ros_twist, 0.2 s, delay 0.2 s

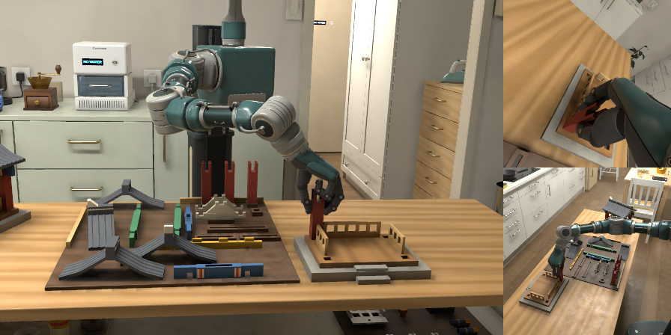R 686 -145 101, -2 1 -100, 44 90 0, 19, tips 15 30 125, 24 64 126, 6 65 125, -10 42 56, -22 42 51. Base. Camera 1577 -860 480, -82 51 -25, 52 86 3

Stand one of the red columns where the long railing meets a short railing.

twist: {linear: {x: 0.000, y: 0.000, z: 0.000}, angular: {x: 0.00, y: 0.00, z: 0.00}}
gripper: {position: 0.024}
thumb: {thumb_x: -0.001, thumb_y: -0.007, thumb_z: 0.002}
index: {index_x: 0.001, index_y: 0.009, index_z: 0.001}
middle: {middle_x: 0.000, middle_y: 0.006, middle_z: 0.001}
ring: {ring_x: 0.000, ring_y: 0.000, ring_z: 0.000}
little: {little_x: 0.000, little_y: 0.000, little_z: 0.000}
cmd_vel: {linear: {x: 0.000, y: 0.000}, angular: {z: 0.00}}
